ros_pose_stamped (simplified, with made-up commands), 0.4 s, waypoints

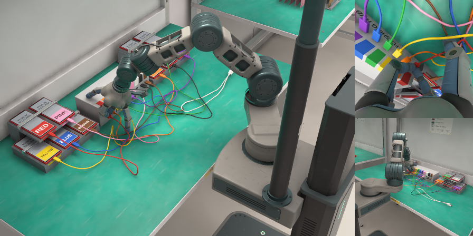R 636 126 67, 43 3 -90, -2 100 3, 0, tips 0 -8 155, 98 0 155, 0 8 156, -97 0 156. Base. Camera -368 1107 1201, 44 -63 -64, -82 -58 0
pose: {position: {x: 0.6362, y: 0.1264, z: 0.0674}, orientation: {x: -0.006, y: 0.976, z: 0.015, w: 0.219}}
gripper: {position: 0.0000}
thumb: {thumb_x: 0.0000, thumb_y: -0.0085, thumb_z: 0.1555}
index: {index_x: 0.0978, index_y: 0.0000, index_z: 0.1553}
middle: {middle_x: 0.0000, middle_y: 0.0079, middle_z: 0.1559}
ring: {ring_x: -0.0975, ring_y: 0.0000, ring_z: 0.1559}
base: {forward: 0.0000, left: 0.0000, turn_left: 0.000}

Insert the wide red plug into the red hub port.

pose: {position: {x: 0.6450, y: 0.1259, z: 0.0684}, orientation: {x: -0.004, y: 0.974, z: 0.014, w: 0.226}}
thumb: {thumb_x: 0.0000, thumb_y: 0.0189, thumb_z: 0.1350}
index: {index_x: 0.0965, index_y: 0.0000, index_z: 0.1554}
middle: {middle_x: 0.0000, middle_y: -0.0332, middle_z: 0.1177}
ring: {ring_x: -0.0968, ring_y: 0.0000, ring_z: 0.1555}
base: {forward: 0.0004, left: 0.0000, turn_left: 0.000}
